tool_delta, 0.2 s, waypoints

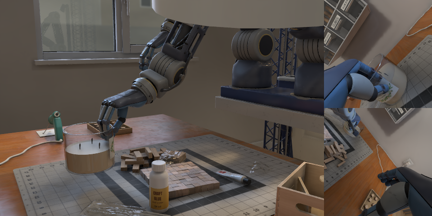R -12 57 1034, 0 100 0, -86 0 -51, 81, tips 13 -10 103, 18 89 104, 3 90 105, -11 90 102. L -122 189 679, -28 94 -22, 73 35 58, 0, tips 14 -33 104, 17 -45 105, 4 -44 104, -11 -48 102. Camera 298, 0 19 98, 100 0 0

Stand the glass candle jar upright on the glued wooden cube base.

R500500500500500500500 L498499491501500500500t503471485i499517492m500506496r501505498
